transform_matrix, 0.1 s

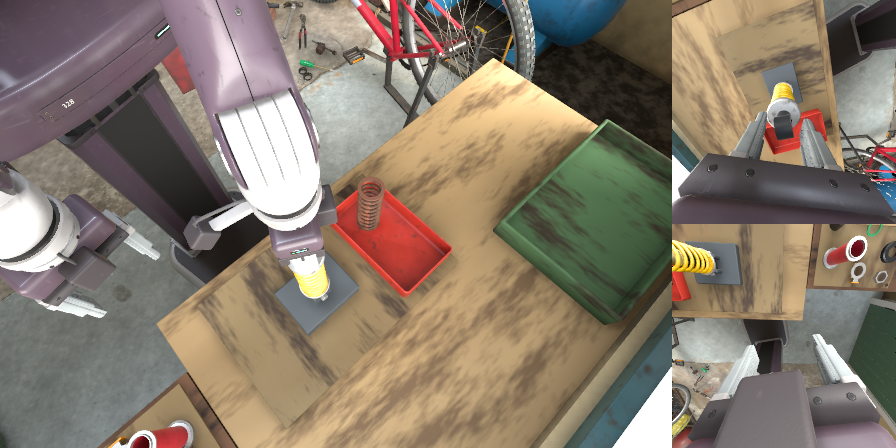R 316 -218 288, -1 0 -100, 1 -100 0, 79. L 470 -52 272, -1 1 -100, -76 65 1, 47. Base. Camera 620 -158 721, -27 31 -91, 81 59 -4
right matrix: 1.000 0.006 -0.007 0.316 0.006 -1.000 -0.001 -0.218 -0.007 0.001 -1.000 0.288; gripper: 0.079
left matrix: -0.645 -0.764 -0.008 0.470 -0.764 0.645 0.008 -0.052 -0.001 0.011 -1.000 0.272; gripper: 0.047
base: 0.000 0.000 0.000

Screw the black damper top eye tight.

right matrix: 1.000 0.006 -0.007 0.316 0.006 -1.000 -0.002 -0.218 -0.007 0.002 -1.000 0.288
left matrix: -0.312 -0.950 -0.011 0.469 -0.950 0.312 0.005 -0.052 -0.001 0.012 -1.000 0.272; gripper: 0.007
